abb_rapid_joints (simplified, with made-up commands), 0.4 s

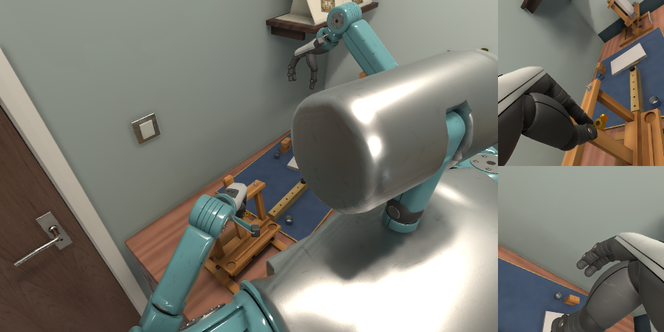R joints 85 35 -36 65 57 -93 11, 614 -326 1300, -2 10 -99, 100 10 -1, 72, tips 15 5 124, 23 92 125, 6 92 125. L joints 31 25 -41 133 29 -79 21, 402 31 1103, 21 -20 -96, -72 64 -29, 0, tips 16 -38 124, 17 -50 125, 6 -45 63. Torso joints 436. Base. Camera -80 253 1696, 68 -36 -64, -50 -86 -6
T_ROB_R: MoveAbsJ [85.5,35.5,-36.2,64.7,56.9,-93.3,10.6], v10, fine, tool0;
T_ROB_R: g_MoveTo 72.3;
T_ROB_R: Set_thumb [15.5,4.6,124.3];
T_ROB_R: Set_index [23.3,92.3,125.2];
T_ROB_R: Set_middle [6.0,91.7,125.4];
T_ROB_L: MoveAbsJ [31.4,25.0,-40.9,132.7,28.6,-78.8,21.0], v10, fine, tool0;
T_ROB_L: g_MoveTo 0.0;
T_ROB_L: Set_thumb [15.6,-37.7,124.4];
T_ROB_L: Set_index [16.7,-50.5,125.2];
T_ROB_L: Set_middle [6.0,-44.5,63.0];
Set_torso [435.7];
Set_base [0.0,0.0,0.0];

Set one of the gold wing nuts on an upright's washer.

T_ROB_R: MoveAbsJ [64.4,44.1,-28.8,101.2,55.7,-82.4,26.6], v400, fine, tool0;
T_ROB_R: g_MoveTo 38.5;
T_ROB_R: Set_thumb [15.4,22.1,124.5];
T_ROB_R: Set_index [24.0,73.2,125.3];
T_ROB_R: Set_middle [6.0,71.9,125.4];
T_ROB_L: MoveAbsJ [40.5,29.3,-33.8,119.2,49.2,-84.5,14.5], v200, fine, tool0;
T_ROB_L: Set_thumb [17.5,-49.0,120.6];
T_ROB_L: Set_index [17.9,-46.1,123.1];
T_ROB_L: Set_middle [6.0,-44.6,63.0];
